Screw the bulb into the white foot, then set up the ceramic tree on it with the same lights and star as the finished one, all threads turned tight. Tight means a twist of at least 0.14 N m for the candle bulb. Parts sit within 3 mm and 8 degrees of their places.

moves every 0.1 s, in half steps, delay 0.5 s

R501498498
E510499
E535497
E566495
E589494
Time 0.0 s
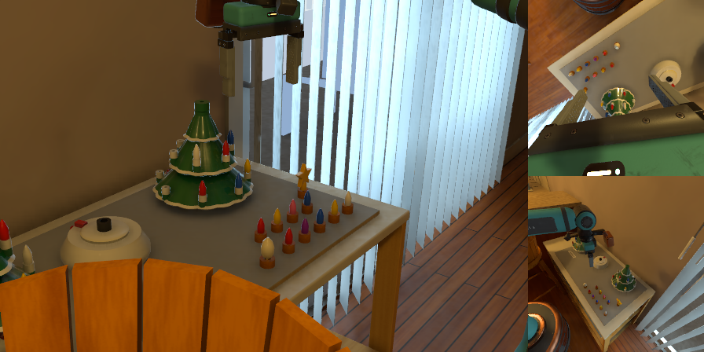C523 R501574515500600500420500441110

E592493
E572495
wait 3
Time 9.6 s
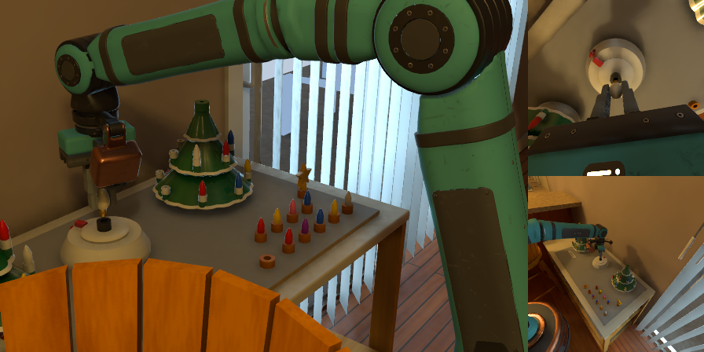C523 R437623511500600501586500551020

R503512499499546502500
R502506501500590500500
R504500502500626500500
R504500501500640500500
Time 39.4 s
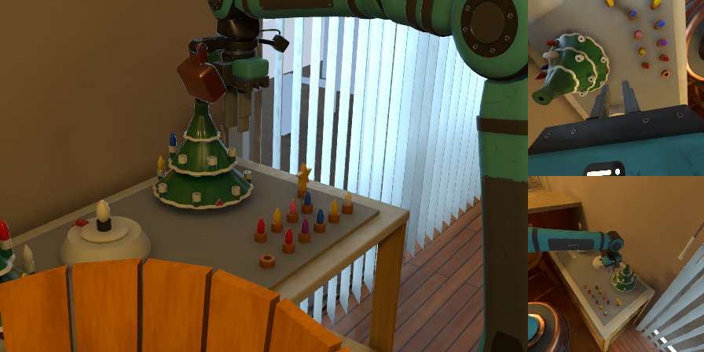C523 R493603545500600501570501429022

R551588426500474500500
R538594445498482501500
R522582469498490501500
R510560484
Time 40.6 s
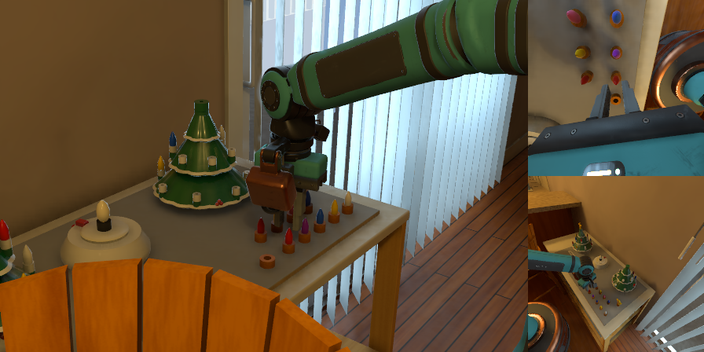C523 R513633515500600500592500460022

R502532499
R502530499
R501524497
R501514497
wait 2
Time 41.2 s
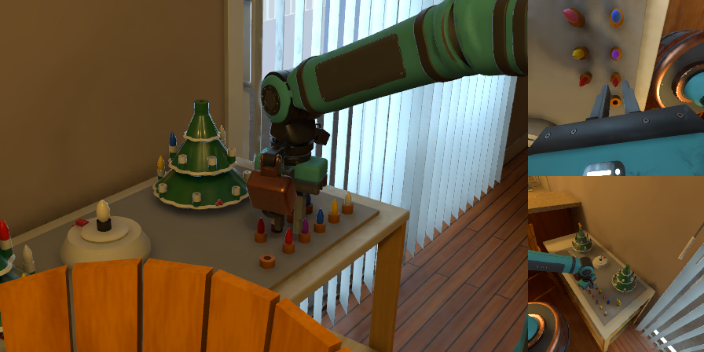C523 R514636515500600500592500460022

R500498500500500500487
hold
hold
hold
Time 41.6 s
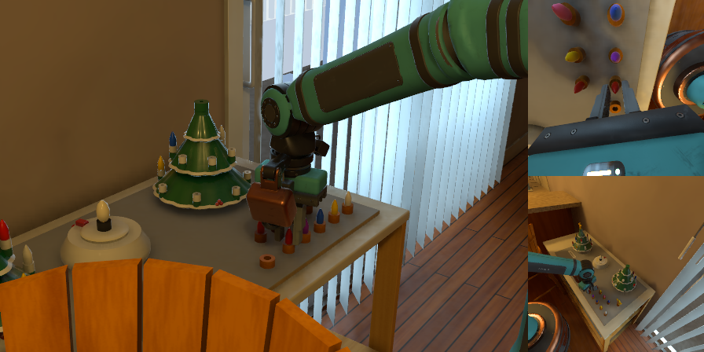C523 R514641515500600500592500460022

R501496497
R501484497
R497468499
R478452510
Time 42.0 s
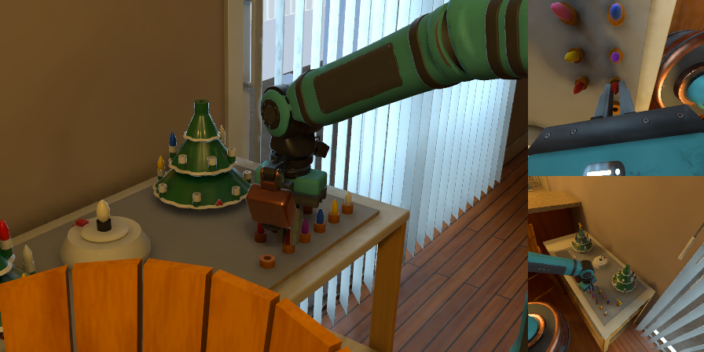C523 R514641515500600500592500460012

R453446523
R420454542
R398466556
R386476568
R385478577
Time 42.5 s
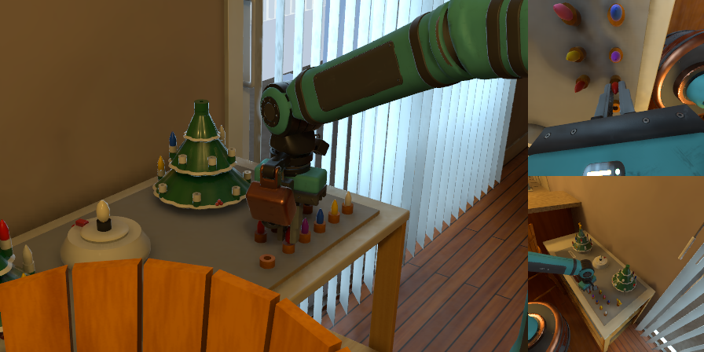C523 R514639515500600500592500460012

R391480585
R400482595
R410486599
R422492596
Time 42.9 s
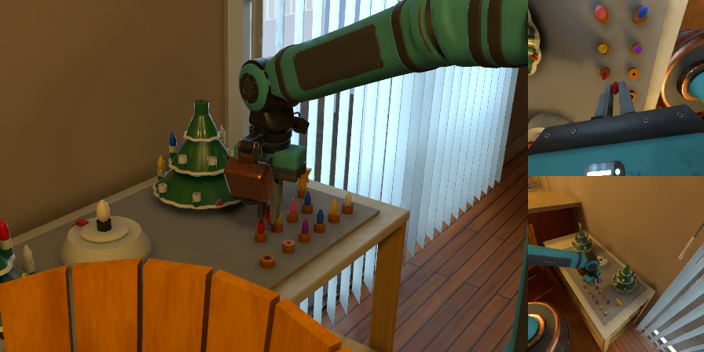C523 R503631521500600500592500460012

R442504572
R465516544
R487516519
hold
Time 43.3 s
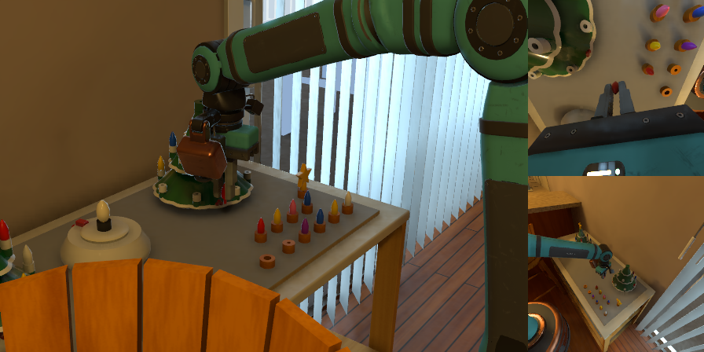C523 R486628533500600500592500460012

hold
hold
R499500498
R499502498
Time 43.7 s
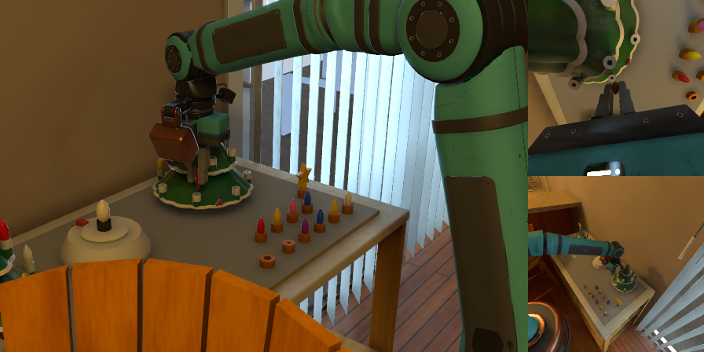C523 R472629548500600500591500460012

R499510498
R502514499
R502516499
R502516499
R502514499
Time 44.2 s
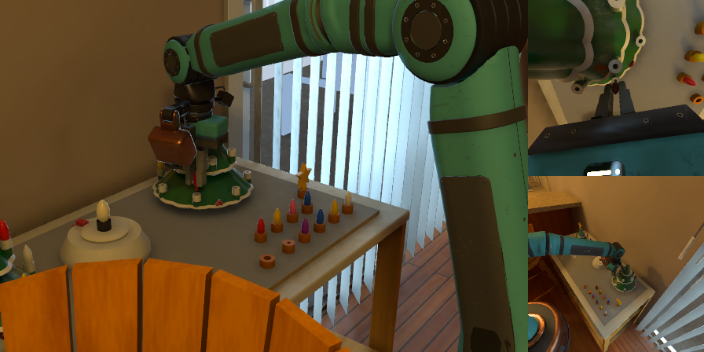C523 R472630549500600500592500460012

R502512499500500500510
hold
hold
hold
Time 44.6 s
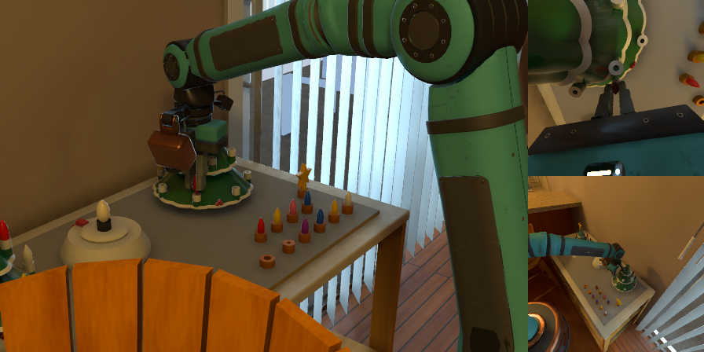C523 R472632549500600500592500460012

hold
R501484497
R503470497
R516446491500496500500
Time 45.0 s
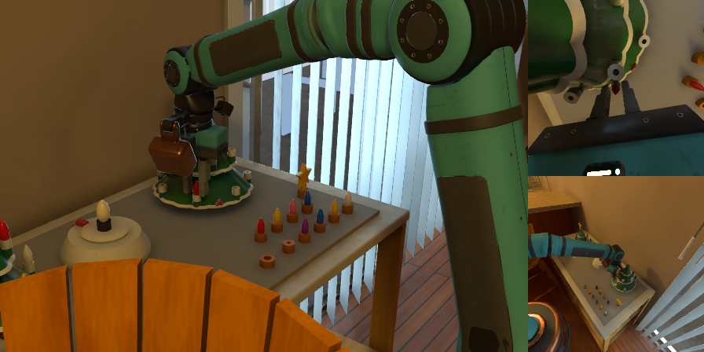C523 R472635549500600500592500460022

R534434483500492500500
R564444468500484500500
R591466453500478500500
R611492448500472500500
R620506449500470500500
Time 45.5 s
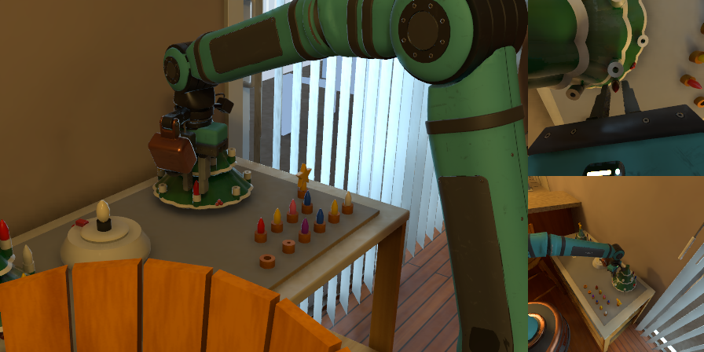C523 R472632549500600500592500460022

R624514456500470500500
R626516461500470498500
R629516471500470498500
R630516478500470498500
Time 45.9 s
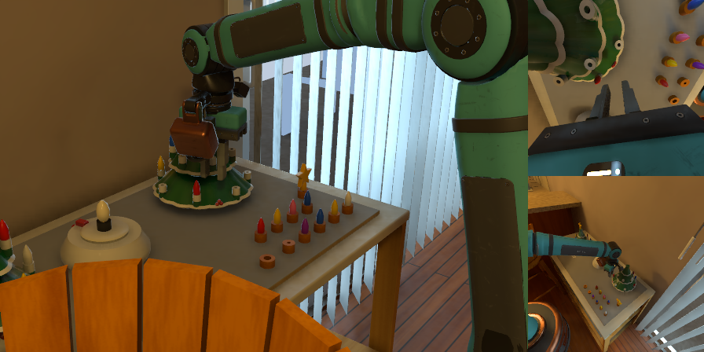C523 R480624545500600500594500467022

R625518487500472500500
R616522491500476500500
R586526493500482498500
R554526496500488498500
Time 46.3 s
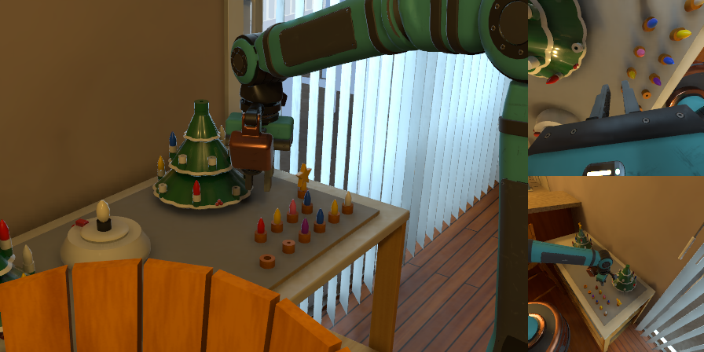C523 R503627536499600500599501486022

R524518497
R508508500
hold
hold
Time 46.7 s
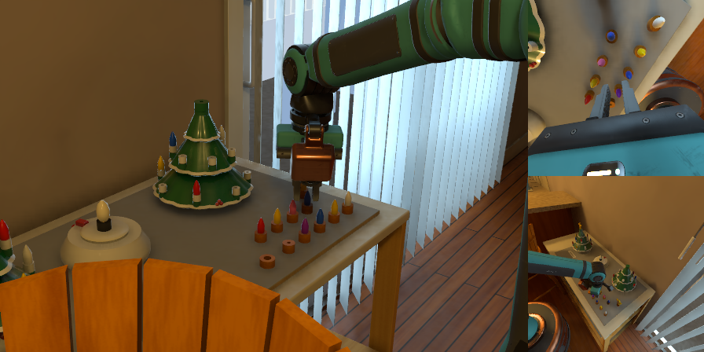C523 R524630534499600500600501502022

hold
R500506498
R500516498
R500526498
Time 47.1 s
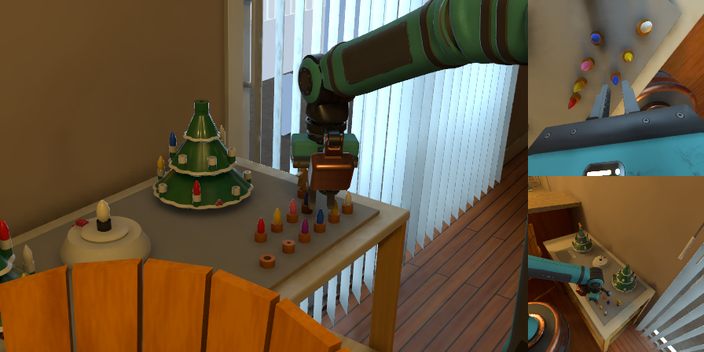C523 R529634534500600500600500506022

R500532498
R500530498
R500524498
R500514498
hold
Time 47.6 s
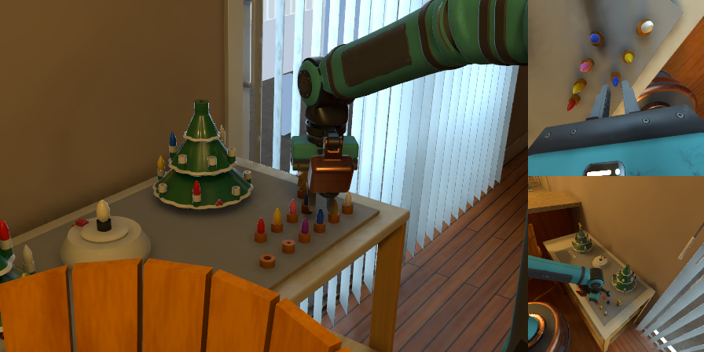C523 R529635534500600500600500506022

hold
R500498498502500500487
hold
hold
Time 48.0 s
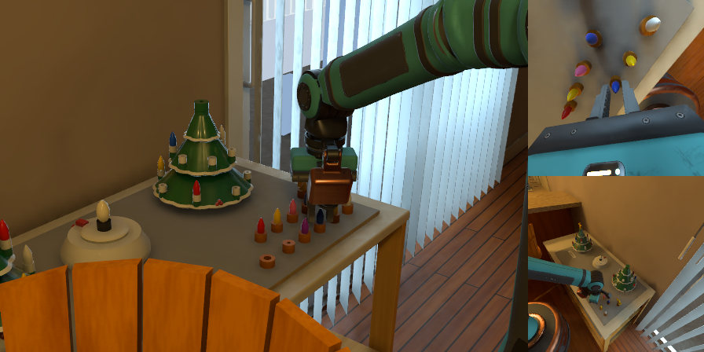C523 R529640534500600500600500506022

hold
R500494498
R502482498
R496466502
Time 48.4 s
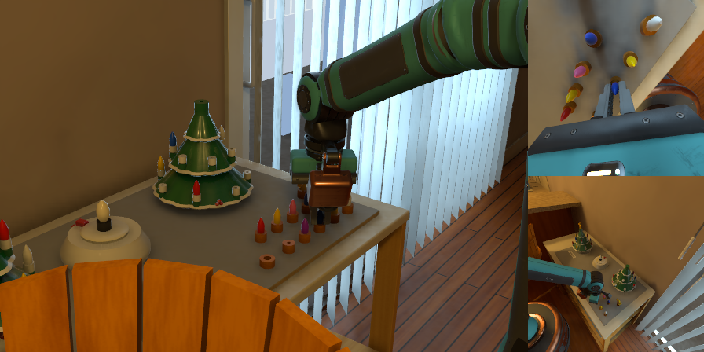C523 R529641534500600500600500506012

R473446513
R445432525
R414428539
R395432548
R385438556
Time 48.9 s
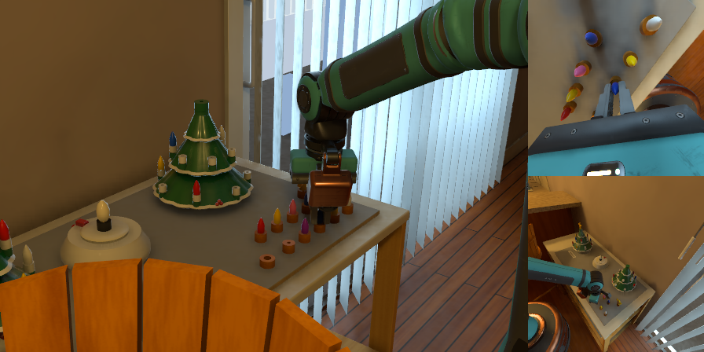C523 R529640534500600500600500506012

R381442557
R379444557
R379446557
R381452555
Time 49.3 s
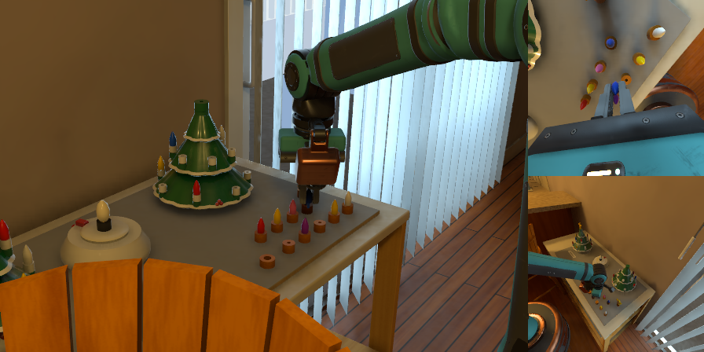C523 R521631537500600500600500506012

R387460552
R414480539
R443498525
R475506513
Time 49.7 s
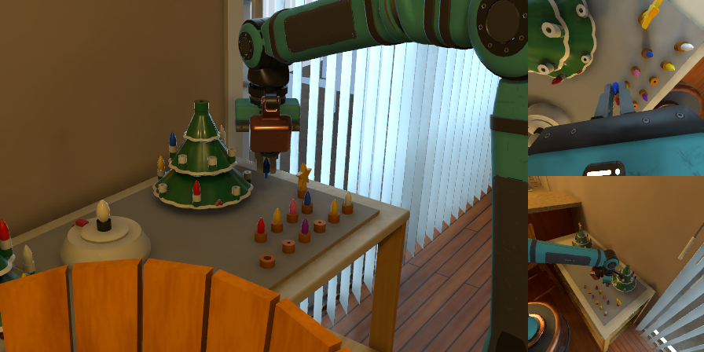C523 R502621547500600500600500506012

R492504504
R500498500500500500500
hold
hold
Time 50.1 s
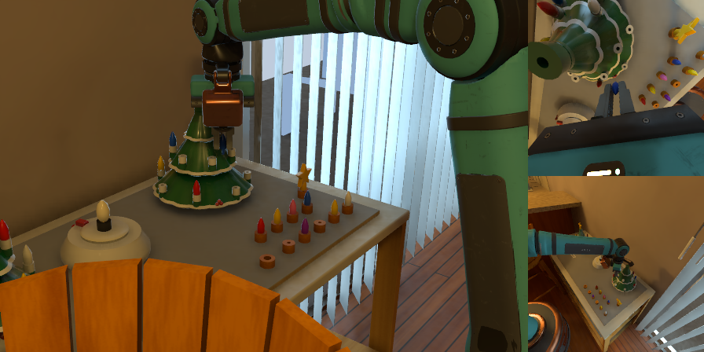C523 R482614556500600500600500506012

R500500498
R500504500
R500510500
R502516500
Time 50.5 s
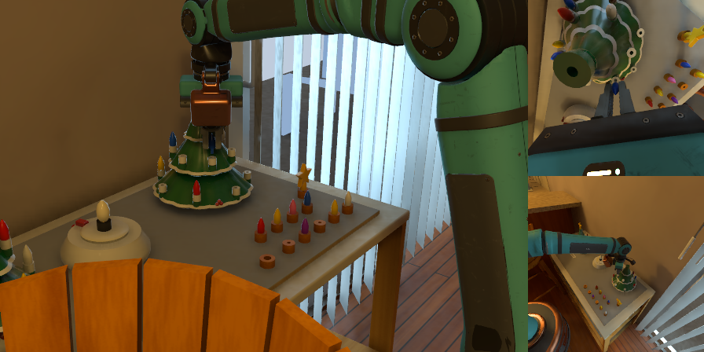C523 R479615558500600500600500506012

R502518498
R502516498
R500514498
R500512498
hold
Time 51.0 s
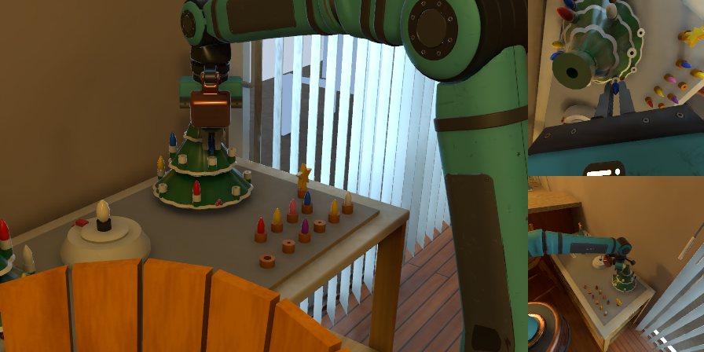C523 R479616558500600500600500506012

R502502498500500500510
hold
hold
hold
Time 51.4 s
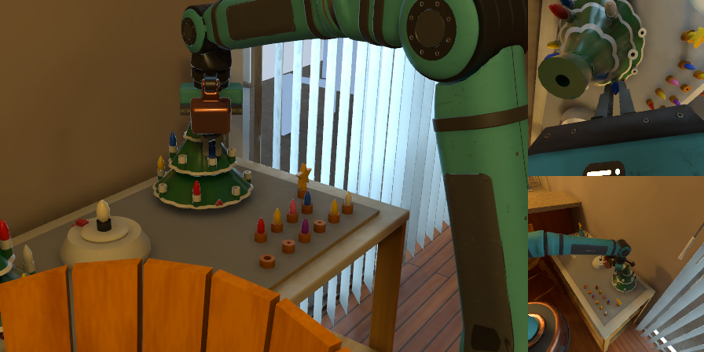C523 R479619558500600500600500506012

R500494498
R500484498
R502470496500502500500
R509452488500506500500
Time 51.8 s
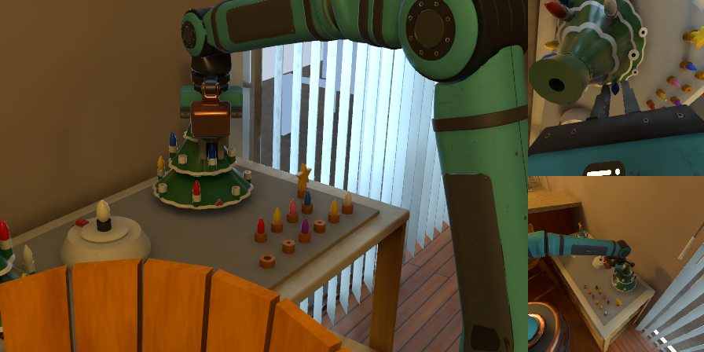C523 R479620558500600500600500506022

R517444475500514500500
R532464451500526500500
R546498433500538500500
R561534421500546500500
R571552423500552500500
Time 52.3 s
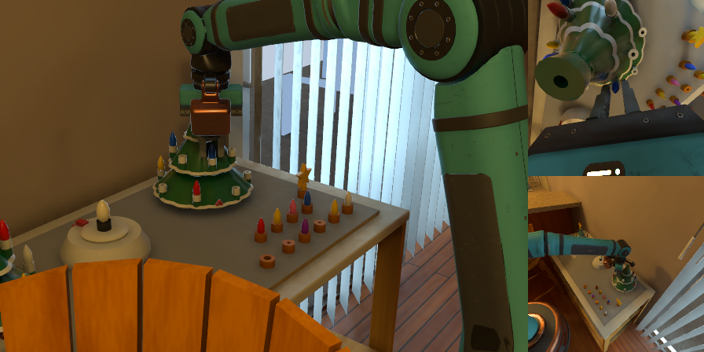C523 R479618558500600500600500505022

R583558428500554500500
R591562437500554500500
R593562450500550500500
R588562461500544500500
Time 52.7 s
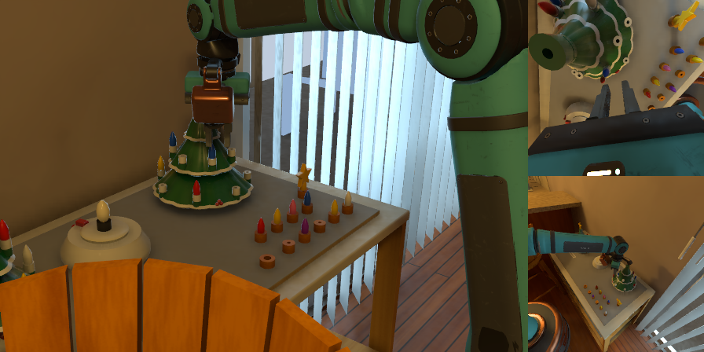C523 R483613552500600500600500493022

R565552473500532500500
R539542484500520500500
R516524492
hold
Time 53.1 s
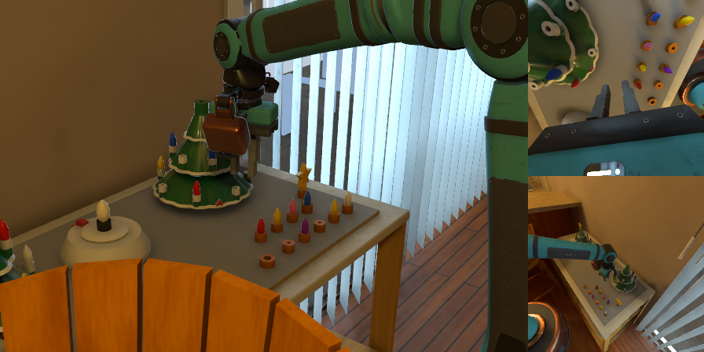C523 R496622539500600500593500463022

hold
hold
R502506496
R502516496
